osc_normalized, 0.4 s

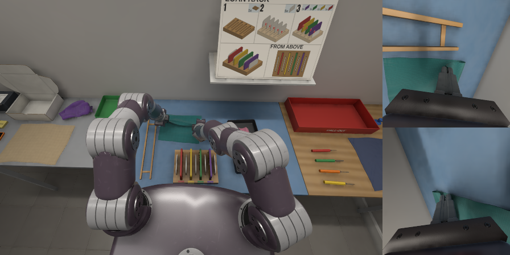R 576 -3 831, 70 1 -72, -72 1 -70, 2. L 583 217 838, 41 0 -91, 91 0 41, 2. Base. Head 5 57. Camera 14 7 1675, 54 4 -84, 8 -100 0

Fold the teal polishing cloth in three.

[-0.076, -0.002, 0.032, 0.000, 0.000, 0.000, 1.00, 0.006, 0.001, 0.053, 0.000, 0.000, 0.000, 0.99, 0.000, 0.000, 0.000, 0.000, 0.000]
